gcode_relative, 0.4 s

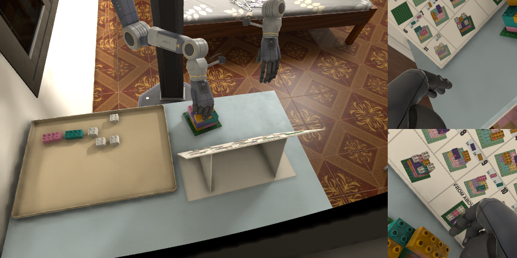R 516 150 111, 7 -14 -99, 92 39 1, 23, tips 16 20 124, 15 72 125, 6 44 70, -10 41 61, -22 39 56. L 303 411 132, 0 0 -100, -100 0 0, 96, tips 15 12 123, 21 -106 124, 4 -106 125, -12 -107 122, -28 -104 102. Base. Camera 1063 81 836, -55 4 -84, 2 100 4

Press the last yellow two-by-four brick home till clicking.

T1 G91 G1 X9.9 Y11.6 Z1.6 A13.0 B0.6 C1.0 S23.4
T1 M100 (thumb) -1.2 -0.1 0.0
T1 M100 (middle) 0.0 -0.1 1.2
T1 M100 (ring) 0.0 -0.1 3.0
T1 M100 (little) -0.2 -0.1 1.1
